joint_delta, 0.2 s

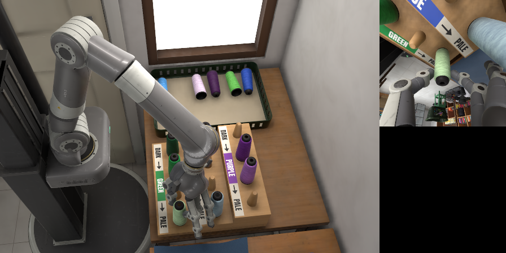R joints -10 12 -41 116 -31 71 6, 393 -263 122, -23 -22 -95, 65 -76 2, 35, tips 0 -31 176, 30 102 172, 0 27 178, -30 103 173. Torso joints 580. Base. Camera 360 -745 1243, 7 57 -82, 99 -11 1

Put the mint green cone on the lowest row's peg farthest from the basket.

R499496499498495506499498t500499500i500500500m500499500r500500500 B500500500
